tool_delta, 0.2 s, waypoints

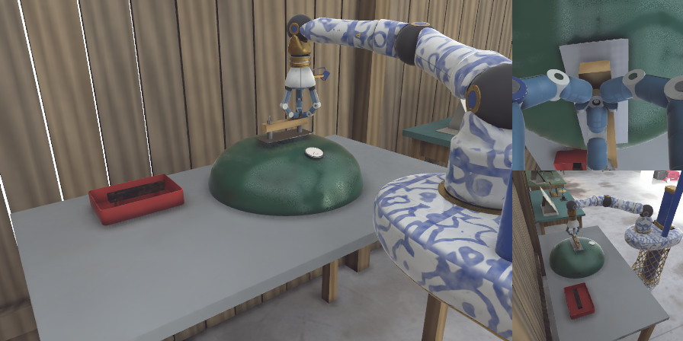R 121 291 1190, 0 100 0, -5 0 -100, 10, tips 0 -14 131, 11 5 131, -12 6 131. Base. Camera 481, -1 36 93, 100 3 0

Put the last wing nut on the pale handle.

R500499502500500557490t500502499i496501499m506497496 B500500500
